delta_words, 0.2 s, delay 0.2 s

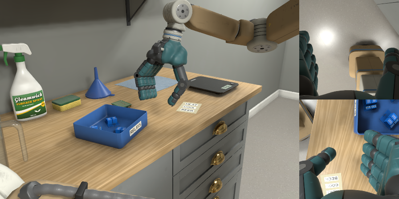R 27 287 787, -22 96 -18, -89 -12 45, 59, tips 0 -44 180, 43 41 183, 14 41 183, -14 41 183, -43 41 183. L -123 394 113, 0 100 0, -3 0 100, 156, tips 0 97 180, 43 -93 183, 14 -93 183, -14 -93 183, -43 -93 183. Camera 382, -1 36 93, 100 3 0

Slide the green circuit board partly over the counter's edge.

R left 50 down 2 away 61 tipaway 6 ccw 10 tipright 6 open 1t500500500i500500500m500500500r500500500l500500500 L right 0 tipaway 0
